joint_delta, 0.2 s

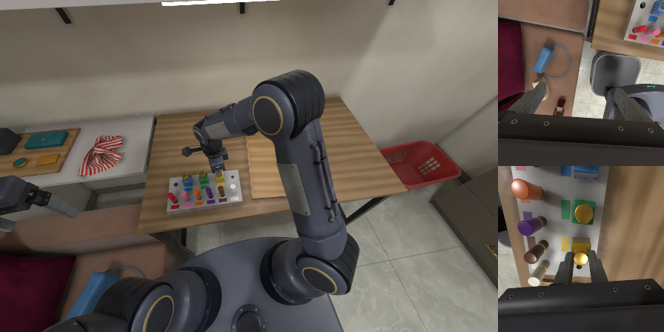R joints -37 49 -13 92 -10 50 -58, 455 6 90, -1 0 -100, 100 7 -1, 23. L joints -20 -18 -27 104 -28 90 -7, 271 385 322, 0 0 -100, 0 -100 0, 110. Torso joints 483. Camera 41 -16 705, 55 -14 -83, -24 -97 0

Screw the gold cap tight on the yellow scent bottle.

R449512426503571488757477
